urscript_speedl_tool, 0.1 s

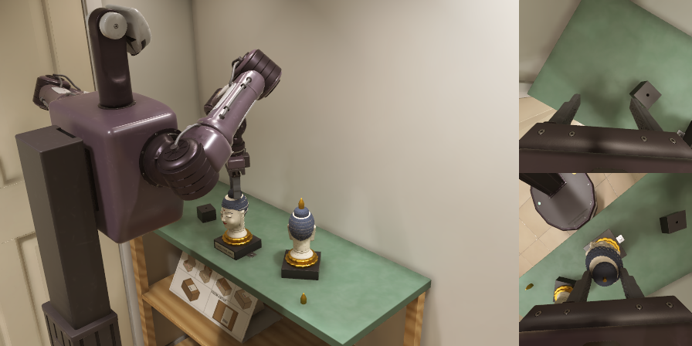R -96 754 1552, 0 100 0, -20 0 98, 49. L -312 835 1768, 14 94 31, 92 0 -39, 85. Base. Camera 948, -1 41 91, 100 3 0

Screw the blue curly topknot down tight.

speedl(in_tool([0.006, 0.002, 0.001, 0.00, 0.00, -1.67]), a=5) # right
rq_move(142) # right
speedl(in_tool([0.000, 0.000, 0.000, 0.00, 0.00, 0.00]), a=5) # left
rq_move(57) # left
set_base([0.000, 0.000, 0.00])
